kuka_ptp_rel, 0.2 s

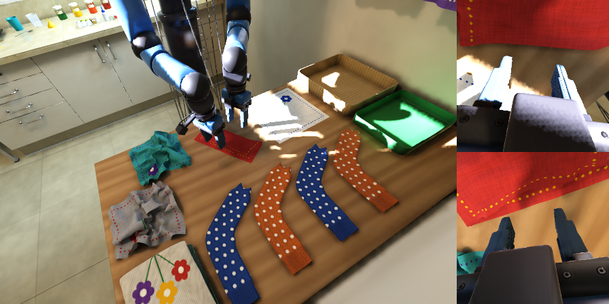R joints -12 12 84 6 -94 -104, 501 -104 58, 0 10 -99, 90 44 5, 54. L joints -29 7 90 0 -91 -35, 447 9 57, 9 -6 -99, -90 -44 -5, 54. Torso joints 770. Base. Camera 992 -231 601, -60 21 -77, 42 90 -8

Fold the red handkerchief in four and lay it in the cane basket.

R: PTP_REL {A1 -0.52, A2 1.95, A3 -3.19, A4 -0.12, A5 -0.61, A6 -3.81}
L: PTP_REL {A1 -0.50, A2 0.77, A3 -1.49, A4 0.84, A5 0.30, A6 4.75}
